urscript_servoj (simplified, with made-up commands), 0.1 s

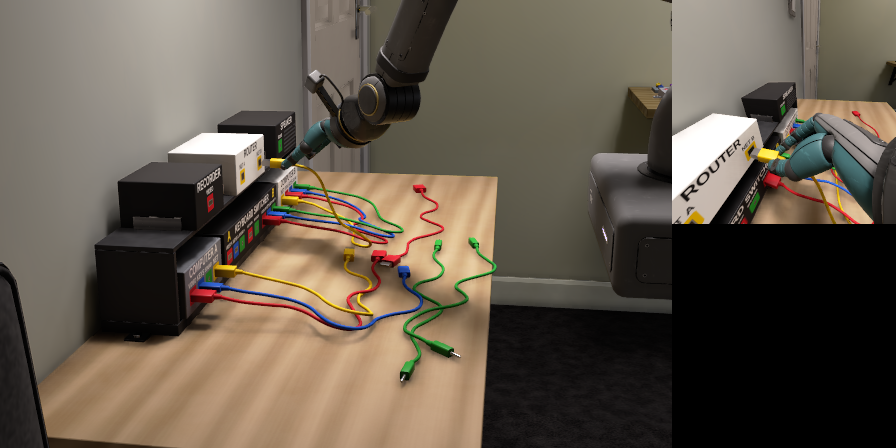R joints 6 49 -19 105 29 -29 63, 575 -254 888, 78 0 -63, 1 -100 0, 3, tips 13 29 105, 14 51 106, 6 38 52. Torso joints 580. Base. Camera 283 1009 1165, 17 -95 -28, -98 -17 -1
servoj([0.1065, 0.8574, -0.3257, 1.8288, 0.5086, -0.5066, 1.1054])
rq_move(245)
set_thumb([0.013, 0.029, 0.105])
set_index([0.014, 0.051, 0.106])
set_middle([0.006, 0.038, 0.052])
set_torso([0.580])
set_base([0.000, 0.000, 0.0000])

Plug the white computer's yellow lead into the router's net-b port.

servoj([0.1052, 0.8610, -0.3279, 1.8198, 0.5132, -0.5018, 1.1015])
rq_move(255)
set_thumb([0.014, 0.039, 0.102])
set_index([0.015, 0.041, 0.103])
